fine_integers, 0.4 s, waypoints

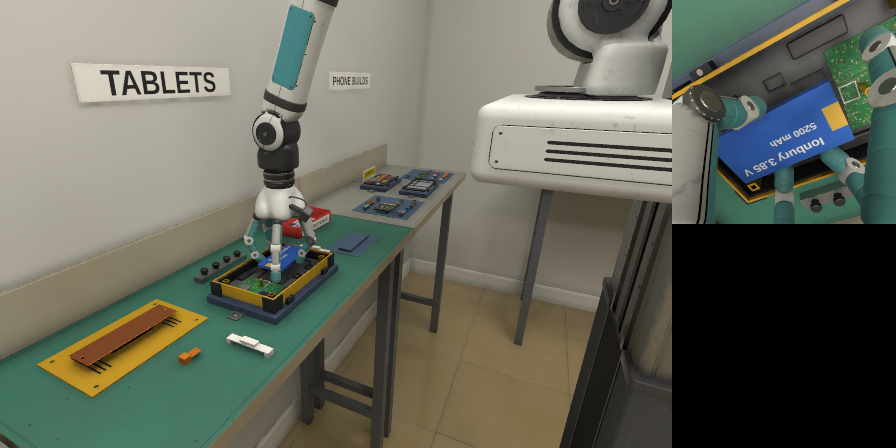R 539 31 57, 0 -1 -100, 99 15 0, 60, tips 0 -36 146, 89 -29 145, 24 35 146, -21 29 146, -89 -29 145. Base. Camera 105 640 401, 43 -83 -35, -89 -46 1
53941,3060,5689,20424,23797,-67,6018,0,-3637,14644,8897,-2862,14505,2362,3477,14621,-2079,2921,14613,-8898,-2856,14501,0,0,0

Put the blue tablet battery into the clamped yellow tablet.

53941,3060,4689,20919,23535,1237,4606,0,-2910,14388,8903,-2867,14498,2270,3132,14535,-1931,2242,14411,-8905,-2861,14494,43,-23,0
